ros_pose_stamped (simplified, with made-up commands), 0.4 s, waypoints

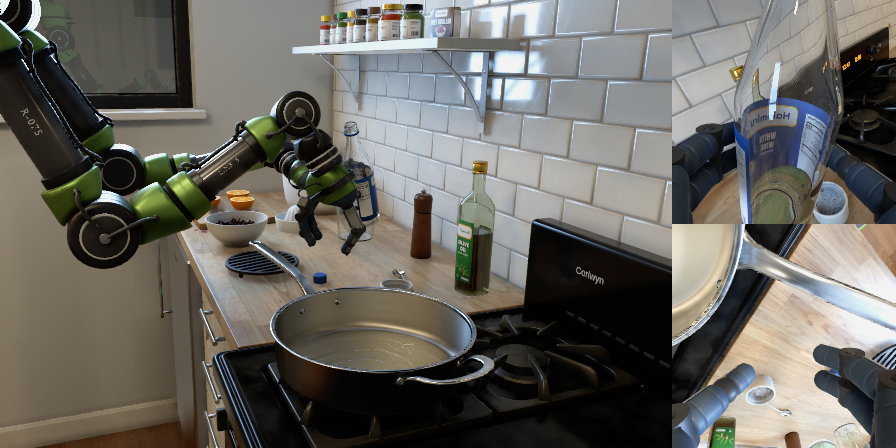R 609 -190 180, 11 32 -94, -65 74 18, 47, tips 0 -32 145, 12 31 146, -12 32 146. L 743 -3 240, 78 -62 -14, -62 -69 -38, 56, tips 0 36 145, 12 -36 146, -12 -37 146. Camera 243 -1172 485, 35 90 -25, 93 -35 1
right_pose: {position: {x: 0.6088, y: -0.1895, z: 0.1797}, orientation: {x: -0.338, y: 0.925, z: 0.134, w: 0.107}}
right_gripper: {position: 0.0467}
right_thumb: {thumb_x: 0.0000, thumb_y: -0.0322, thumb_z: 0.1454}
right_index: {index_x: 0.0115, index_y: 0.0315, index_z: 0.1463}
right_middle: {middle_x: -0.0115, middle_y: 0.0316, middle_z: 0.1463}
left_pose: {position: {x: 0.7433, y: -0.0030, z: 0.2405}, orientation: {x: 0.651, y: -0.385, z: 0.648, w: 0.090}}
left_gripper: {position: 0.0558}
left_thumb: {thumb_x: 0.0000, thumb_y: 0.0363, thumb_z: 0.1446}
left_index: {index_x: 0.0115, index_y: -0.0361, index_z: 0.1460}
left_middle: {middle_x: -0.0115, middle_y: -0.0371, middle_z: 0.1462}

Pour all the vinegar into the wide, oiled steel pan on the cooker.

right_pose: {position: {x: 0.5607, y: -0.2880, z: 0.2044}, orientation: {x: -0.196, y: 0.954, z: 0.176, w: 0.143}}
right_gripper: {position: 0.0472}
right_thumb: {thumb_x: 0.0000, thumb_y: -0.0323, thumb_z: 0.1453}
right_middle: {middle_x: -0.0115, middle_y: 0.0319, middle_z: 0.1462}
left_pose: {position: {x: 0.6969, y: -0.0802, z: 0.2422}, orientation: {x: 0.594, y: -0.490, z: 0.636, w: 0.051}}
left_gripper: {position: 0.0411}
left_thumb: {thumb_x: 0.0000, thumb_y: 0.0048, thumb_z: 0.1346}
left_index: {index_x: 0.0115, index_y: -0.0102, index_z: 0.1396}
left_middle: {middle_x: -0.0115, middle_y: -0.0102, middle_z: 0.1397}
